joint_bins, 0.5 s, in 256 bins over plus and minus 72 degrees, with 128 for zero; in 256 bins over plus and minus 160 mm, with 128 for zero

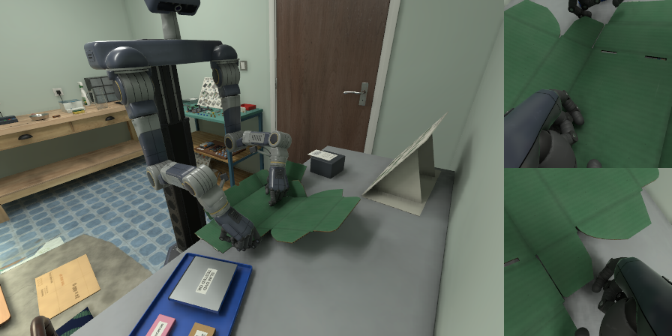R joints 7 16 2 87 15 -78 -32, 501 -216 790, -12 -5 -99, 91 39 -13, 30, tips 16 16 107, 16 78 108, 6 44 74, -10 41 66, -21 39 60. L joints -18 13 7 88 23 -83 -27, 426 38 781, -28 -6 -96, -71 69 16, 29, tips 16 -15 107, 17 -76 105, 6 -44 74, -10 -40 66, -22 -39 60. Torso joints 597. Base. Camera 883 -583 1305, -58 68 -44, 77 63 -5

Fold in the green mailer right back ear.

128 128 128 127 128 129 128 82 128 128 128 128 128 128 128 128 128 128 128 128 128 128 128 128 128 128 127 128 128 128 85 128 128 128 127 126 130 128 128 128 128 128 128 128 128 128 128 128 128 128
